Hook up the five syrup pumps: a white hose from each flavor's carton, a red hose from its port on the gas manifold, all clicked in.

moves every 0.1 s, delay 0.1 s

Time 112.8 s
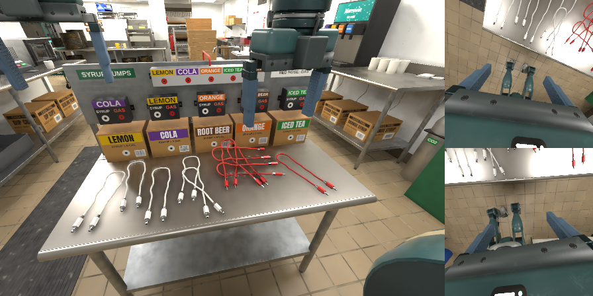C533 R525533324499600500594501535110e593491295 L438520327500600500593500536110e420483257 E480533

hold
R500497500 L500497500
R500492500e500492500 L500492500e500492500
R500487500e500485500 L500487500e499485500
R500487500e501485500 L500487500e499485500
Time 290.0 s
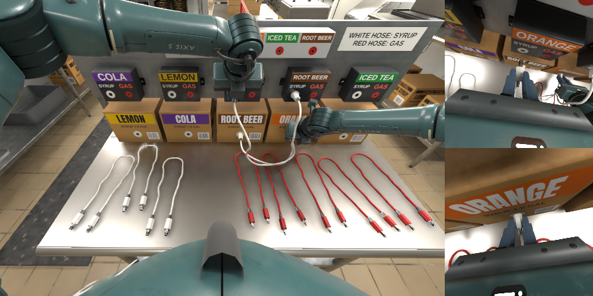C546 R567619381500580559600500500016e607538296 L510571370500584554600500500014e442513309 E500546

hold
hold
R499499503501500500500
R499499510502500501500
R500499513502500508500
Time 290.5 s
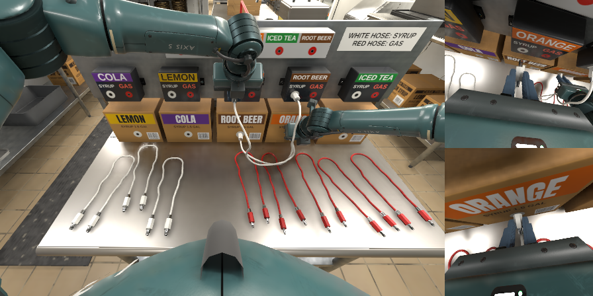C546 R567620383500580559600500500016e606539298 L510571370500584554600500500014e442513310 E500546

R500499514502500515500
R500499514503500519500e508503493
R500499514503500517500
R500499514503501504500
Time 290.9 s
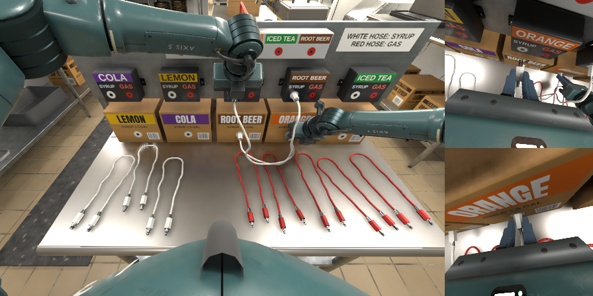C546 R567620383483579559598521500016e609540295 L510571370500584554600500500014e442513310 E500546

R501499514504501489500
R500499514504500482500
R500499515504500484500
R500499515504500497500
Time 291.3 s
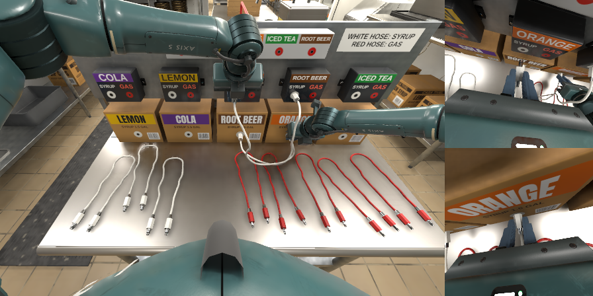C546 R567620383497581559600504500016e607538298 L510571370500584554600500500014e442513310 E500546

R500499515504499508500
R500499515504500502500
R500499514504500491500
R500499509503500491500
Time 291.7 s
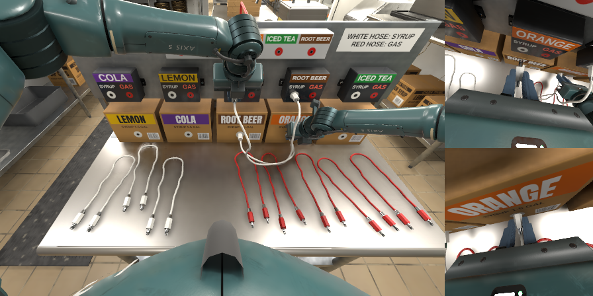C546 R567620383497581559600504500016e607538298 L510571370500584554600500500014e442513310 E500546

R500499504502500496500
R500500501501499499500
R500500499
hold
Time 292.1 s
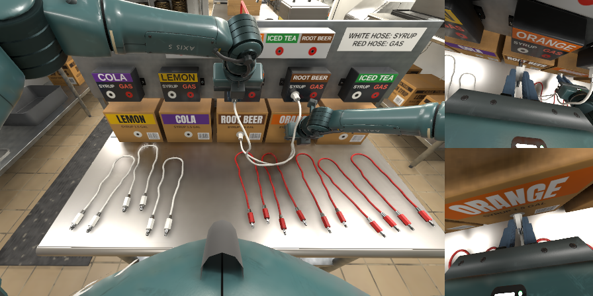C546 R567620382500581559600500500016e607538297 L510571370500584554600500500014e442513309 E500546

R499500499
hold
hold
L501504502
L501507505501501500500
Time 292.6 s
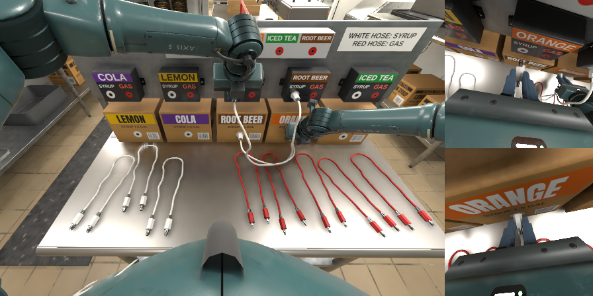C546 R567620382500581559600500500016e606538297 L510571370500584554600500500014e442513309 E500546

L501510509
R500500498 L501511512502500499500
L501510511
L500506509
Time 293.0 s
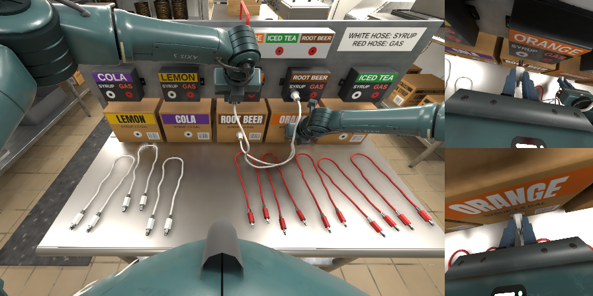C546 R567620382500581559600500500016e607538297 L510576375501583556600499500014e444516310 E500546

L500502507
L499501507
L500500507
L500499507
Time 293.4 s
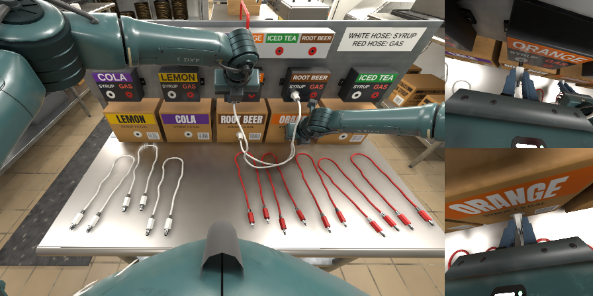C546 R567620382500581559600500500016e607538297 L510577378501583556600499500014e445518311 E500546

L500500505501501500500
hold
hold
L501500505
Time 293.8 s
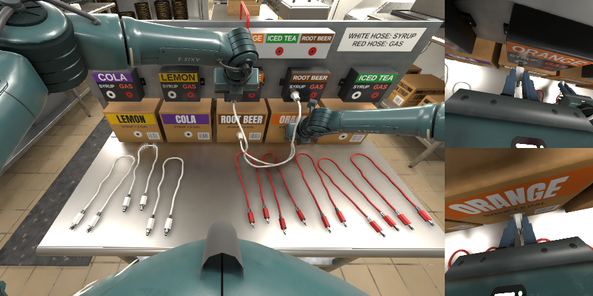C546 R567620382500581559600500500016e606538297 L510577379501583556600499499014e445518311 E500546

L501500508501500500500
L501500511
L500499513
L500499512503501500500
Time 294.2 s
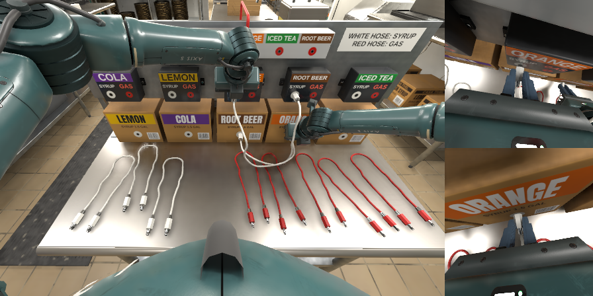C546 R567620382500580559600500500016e606538297 L510577381500583555600500500014e447519312 E500546

L500499514
L500499514
hold
hold
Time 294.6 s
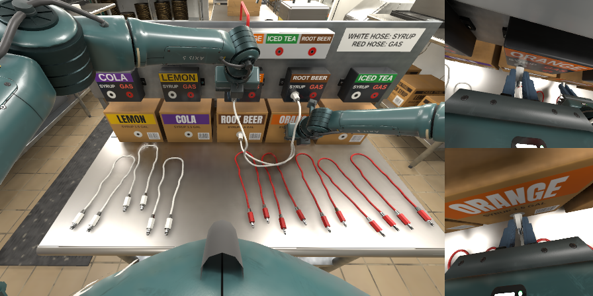C546 R567620382500580559600500500016e606538298 L510577381500583555600501500014e447519312 E500546

L500499514504501491500
L500499514504500483500
L500499514504500480500
L500499513504500483500
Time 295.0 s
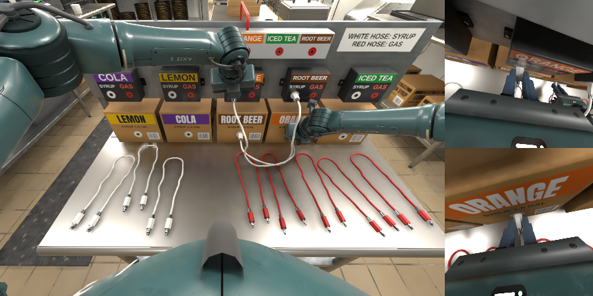C546 R567620382500580559600500500016e607538298 L510577382515582556598482500014e439521312 E500546

L500499512503500496500
L500499511503500510500
L500499511503500517500
L501499510503500517500
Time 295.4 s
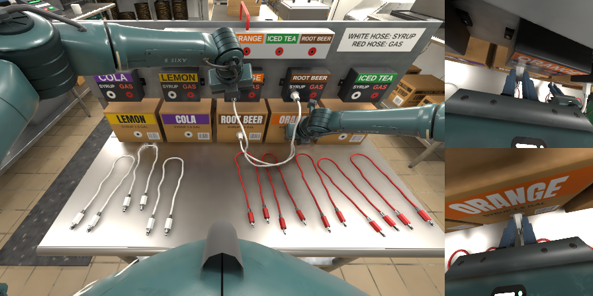C546 R567620382500580560600500500016e606538298 L510577382511582556599487500014e439521312 E500546

L500499505502501510500
L500500500
L501500496501501500500
L501500494
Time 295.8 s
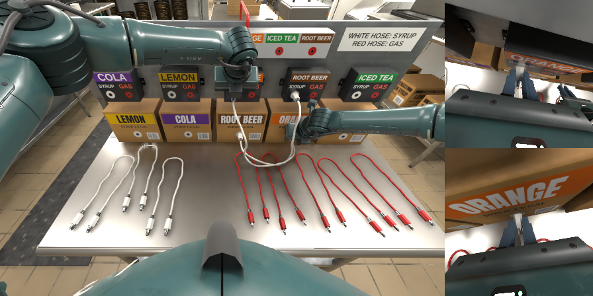C546 R567620382500580560600500500016e607538297 L510577381501582557600499499014e446519311 E500546

L501500494499500500500
hold
hold
L501499502499500500500
L501499509500500499500
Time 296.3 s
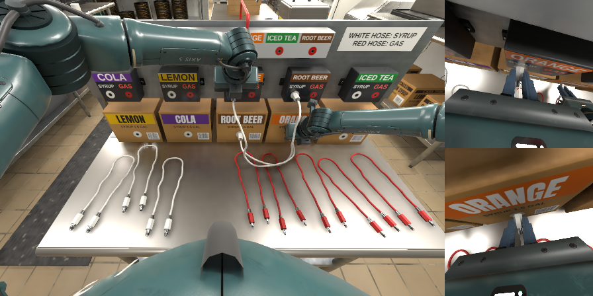C546 R567620381500580560600500500016e607538297 L510577381501582557600499499014e446519311 E500546

L501499512502500492500
L500499514503500485500
L499499515503500480500
R499500498499500500500 L499499515503500482500
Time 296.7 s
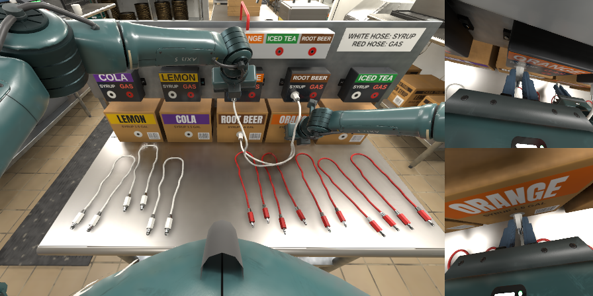C546 R568620382500580560600500500016e607538298 L510577382512582556599486500014e439522312 E500546

L499499515503500495500
L500499515503499510500
L500499515504499517500
L500499515504500515500
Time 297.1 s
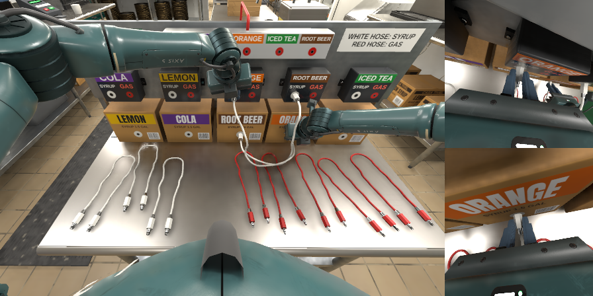C546 R568620383500580559600500500016e606538298 L510577382511583555599487500014e443521312 E500546

L500499515504500502500
L500499515504500491500
L500499515504500497500
L500499514504500508500
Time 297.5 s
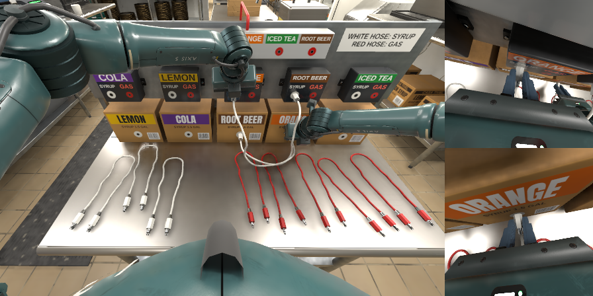C546 R568620382500581559600500500016e606538298 L510577382508583555600490500014e444521312 E500546

R500500498 L501499509503500509500
L501499504502501503500
L501500501
L501500499501501500500
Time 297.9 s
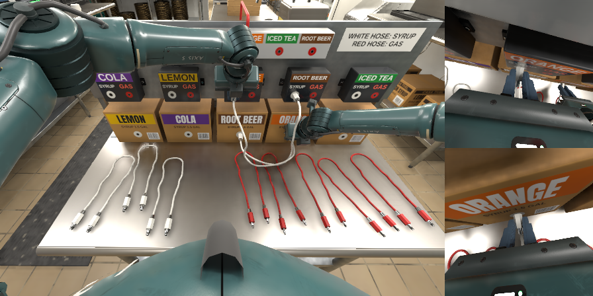C546 R567620382500581559600500500016e607538297 L510577382501583555600500500014e447520312 E500546

L501500498
hold
hold
R500500498500500500514 L501500498500500500516
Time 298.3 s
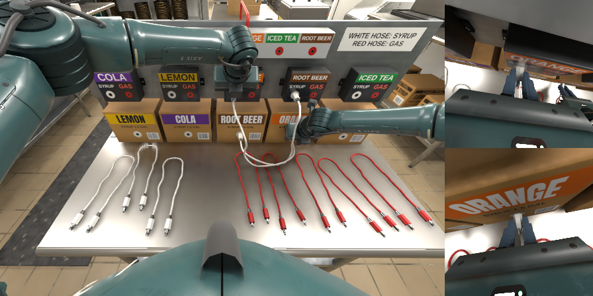C546 R567620382500581559600500500016e607538297 L510577381501583556600500499014e446520311 E500546

hold
hold
hold
hold
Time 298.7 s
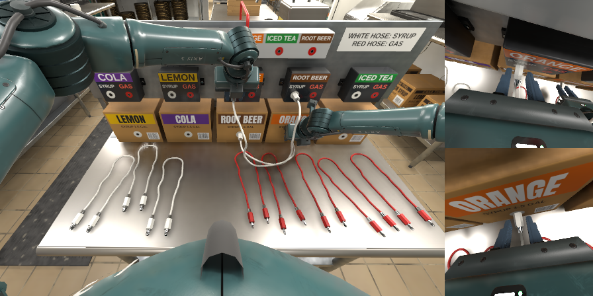C546 R567620381500581559600500500030e607538297 L510577381501583556600500499030e446520311 E500546

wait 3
R500497498 L500497498
R500492495 L500492495
R502484487 L498484489
R505475477500502500500 L495476482499499500500e489479493
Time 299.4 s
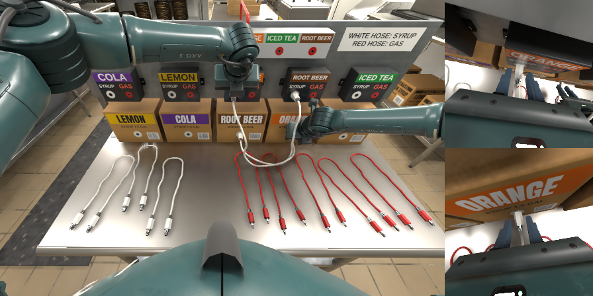C546 R568616378500581559600500500030e609536294 L510574379501583556600500500030e445517311 E500546

R512470467499505500500 L484475477497497500500
R522473457499509500500e528485467 L469480476495493500500
R525476457498512501500 L457485477493490499500
R522475463495512501500 L448488475491488499500
